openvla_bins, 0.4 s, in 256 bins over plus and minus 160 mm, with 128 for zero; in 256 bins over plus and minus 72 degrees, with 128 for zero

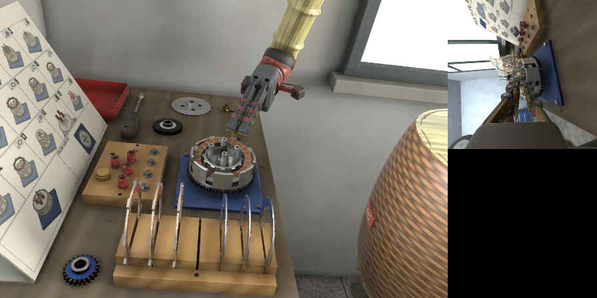R 31 -40 707, -39 67 -63, -2 68 73, 12. Base. Camera 1256, 12 -83 -55

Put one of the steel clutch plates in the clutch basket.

137 108 109 132 141 133 24 128 128 128
